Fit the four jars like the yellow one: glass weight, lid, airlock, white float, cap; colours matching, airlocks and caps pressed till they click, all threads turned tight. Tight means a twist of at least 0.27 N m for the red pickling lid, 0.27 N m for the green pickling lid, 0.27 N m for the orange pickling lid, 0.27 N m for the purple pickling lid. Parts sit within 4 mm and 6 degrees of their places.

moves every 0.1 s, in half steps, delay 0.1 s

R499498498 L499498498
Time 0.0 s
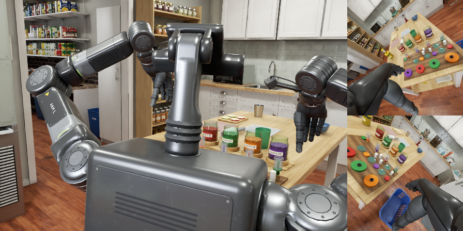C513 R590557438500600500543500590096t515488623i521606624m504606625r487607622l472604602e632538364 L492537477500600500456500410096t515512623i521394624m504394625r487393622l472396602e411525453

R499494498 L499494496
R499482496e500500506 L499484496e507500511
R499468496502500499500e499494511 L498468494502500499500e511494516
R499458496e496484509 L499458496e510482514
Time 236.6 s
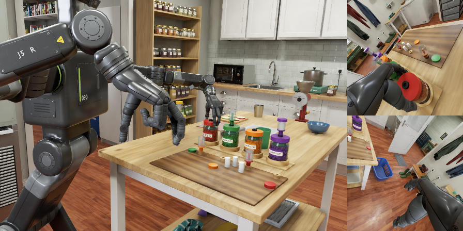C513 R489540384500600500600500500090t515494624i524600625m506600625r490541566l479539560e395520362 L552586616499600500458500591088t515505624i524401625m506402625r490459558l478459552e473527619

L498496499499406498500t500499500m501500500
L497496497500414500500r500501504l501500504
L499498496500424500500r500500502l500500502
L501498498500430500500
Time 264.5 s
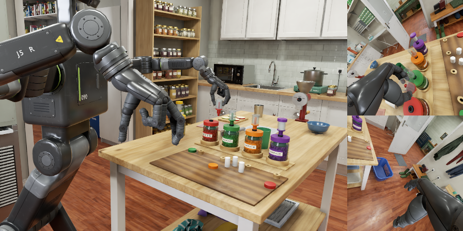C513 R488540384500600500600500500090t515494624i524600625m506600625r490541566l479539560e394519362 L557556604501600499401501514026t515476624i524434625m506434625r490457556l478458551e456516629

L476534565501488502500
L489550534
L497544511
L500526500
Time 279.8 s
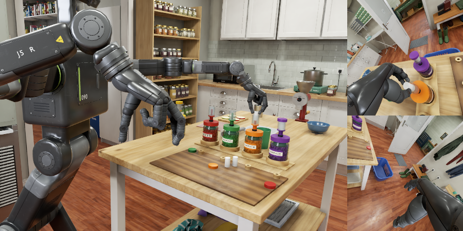C513 R489540384500600500600500500090t515494624i524600625m506600625r490541566l479539560e394519362 L598562573499600497401500514017t515469624i524437625m505437626r490458556l478458551e498515594

L496490499t500502500i500497500m500497500
L492468494500504500500t500508500i500492500m500492500r500500503l500501501e495482504
L483452484500510500500t500508500m500494500r500501504l501502505e494474508
L460482461502522499500m501496500r501503505l500501504
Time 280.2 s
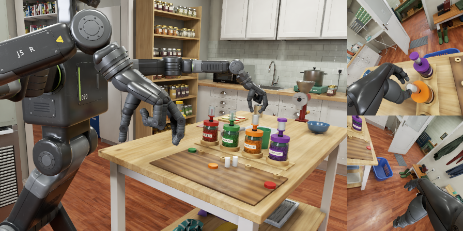C513 R489540384500600500600500500090t515494624i524600625m506600625r490541566l479539560e394519362 L598560573499600497401500515024t515472624i524433625m506433626r490458557l478459551e498513594

L438536440502534499500r500501506l500501503
L429568430499538498500l500500502
L429580428500538500500r500499503
L429584428500536500500r500500502l501500502
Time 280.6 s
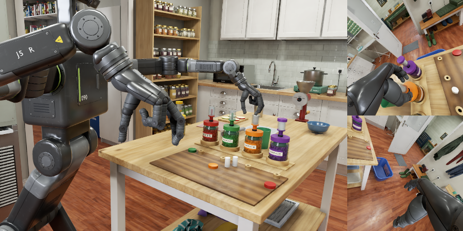C513 R488540384500600500600500500090t515494624i524600625m506600625r490541566l479539560e395520362 L586566561500600499407500537034t515478624i524428625m506429626r490460564l478460556e492516603

L429584428500538500500e486526516
L429584430500536500500l500500502e492526508
L432580431500536500500e495524504
L438574438500534500500
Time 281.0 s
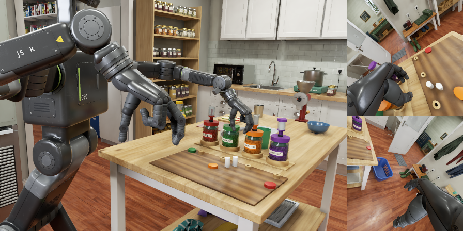C513 R489540384500600500600500500090t515494624i524600625m506600625r490541566l479539560e394519362 L573581548500600500418500558034t515478624i524428625m506429626r490460566l479460558e490520605

L446564446500530500500
L463550462500520500500
L478540479500510500500l501501501
L490524492
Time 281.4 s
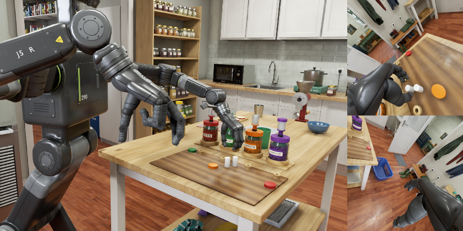C513 R489540384500600500600500500090t515494624i524600625m506600625r490541566l479539560e395519362 L562595537500600500432500573034t515478624i524428625m506429626r490460566l478460559e490526604

hold
hold
hold
L498510501
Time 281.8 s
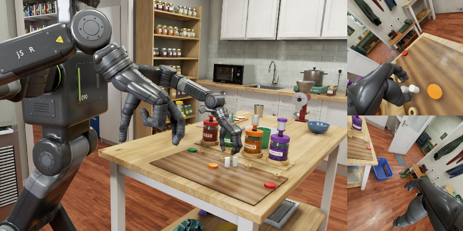C513 R489540384500600500600500500090t515494624i524600625m506600625r490541566l479539560e395519362 L561598535500600500433500574034t515478624i524428625m506429626r490460566l479461560e490527604

L500522500
L501530502
L501528502
L499524502
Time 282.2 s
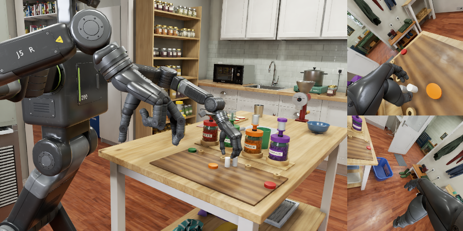C513 R489540384500600500600500500090t515494624i524600625m506600625r490541566l479539560e395519362 L561603536500600500433500574034t515478624i524428625m506429626r490460566l479461560e491529603

L498516501
hold
hold
hold
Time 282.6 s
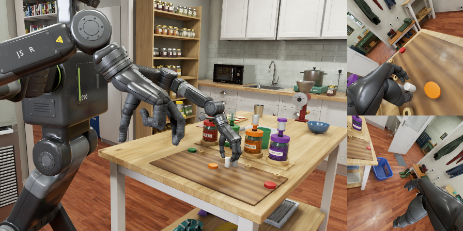C513 R489540384500600500600500500090t515494624i524600625m506600625r490541566l479539560e395519362 L561606536500600500433500574034t515478624i524428625m506429626r490460566l479461560e491530602

Lt500495500i500505500m500506500
hold
Li500505500m500506500
Lt500496500i500506500m500506500
Lt500496500i500505500m500506500
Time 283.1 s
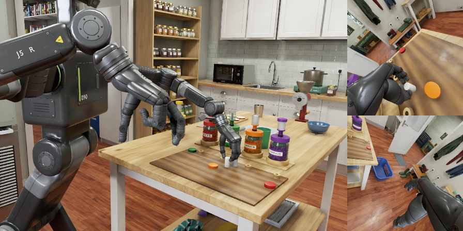C513 R489540384500600500600500500090t515494624i524600625m506600625r490541566l479539560e395519362 L561606536500600500433500574024t515473624i524433626m506435626r490460566l479461560e491530602

Lt500496500i500506500m500506500
Lt500496500i500506500m500506500
Lt500501500i500506500m500501499
Lt500496499i500502499m500503498
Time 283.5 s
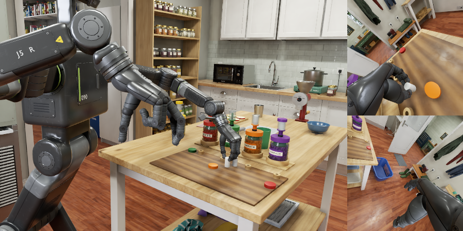C513 R489540384500600500600500500090t515494624i524600625m506600625r490541566l479539560e395519362 L561606536500600500433500574016t515471625i524440626m507440627r490460566l479461560e491530602

Lt501489497i499502498m499505497r500500498l500499498
Lt501484496i499503498m499506498r500500497l501500497
Lt501488497m500505498l501500497
Li499505499r500500497l501500497
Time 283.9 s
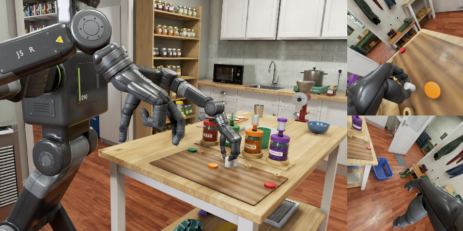C513 R489540384500600500600500500090t515494624i524600625m506600625r490541566l479539560e395519362 L561606536500600500433500574014t515469624i524440625m506440626r490460564l479461558e491530602

Lm500506498r500500497
Ll500500498
Lr500500497l500500498
hold
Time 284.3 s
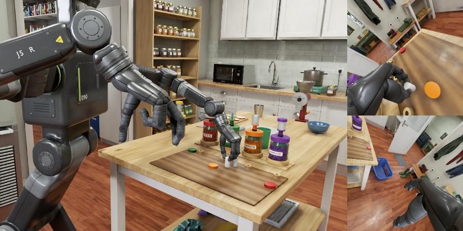C513 R489540384500600500600500500090t515494624i524600625m506600625r490541566l479539560e395519362 L561606536500600500433500574014t515470624i524440626m506440626r490460560l479461554e491530602

L499482502r500499497l500499498
L498452507500498500500
L495424528499492498500e481462530
L491410560500484500500r500499499l500499499e463454547
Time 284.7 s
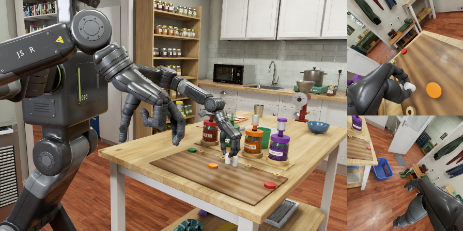C513 R489540384500600500600500500090t515494624i524600625m506600625r490541566l479539560e395519362 L561600536500600500432500573014t515470624i524440626m506440626r490459558l479460553e490529603

L489412590500476500500
L487422605498472501500
L485430614500470500500t500488497i499506498m500507497r499499499l500499499
L485432614500468500500
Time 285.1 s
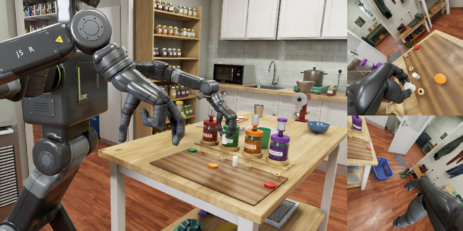C513 R488540384500600500600500500090t515494624i524600625m506600625r490541566l479539560e394519362 L559581558500600500419501558014t515470624i524440626m506440626r490459557l478459552e477520617

L487432611501468502500t501487496i499507498r500499499
L489432611501470502500t501486496r500499499
L487432613500470500500
L487432613500468500500m499508497
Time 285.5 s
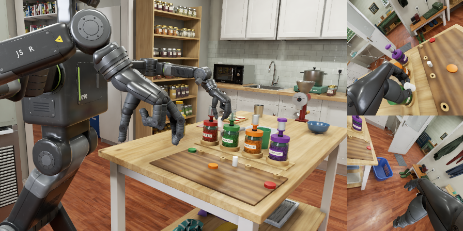C513 R488540384500600500600500500090t515494624i524600625m506600625r490541566l479539560e394519362 L557569578500600500409500541014t515469624i524440626m507440626r490458556l478458551e467518623

L487432613501468502500
L487432613501470502500
L489438605501472502500
L490444594502474499500
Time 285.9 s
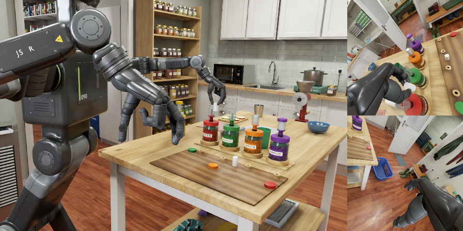C513 R488540384500600500600500500090t515494624i524600625m506600625r490541566l479539560e394519362 L554554604500600499402500518014t515469624i524440626m506441626r490457556l478458551e456516629

L493464572502478499500
L496496545500486500500
L498514521501494502500
hold
